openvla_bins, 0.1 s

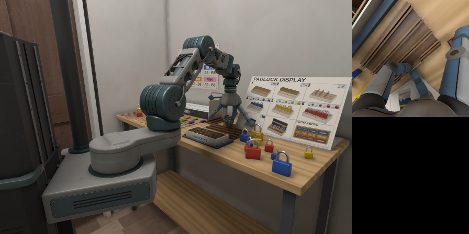R 278 30 1034, 4 97 24, 74 -19 64, 4, tips 0 -11 157, 124 0 138, 0 12 157, -124 0 138. Base. Camera 1146, -4 -97 -24

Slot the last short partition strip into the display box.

128 127 128 128 128 128 0 128 130 128 128 128 128 128 127 128 128 128 128 128 128 128
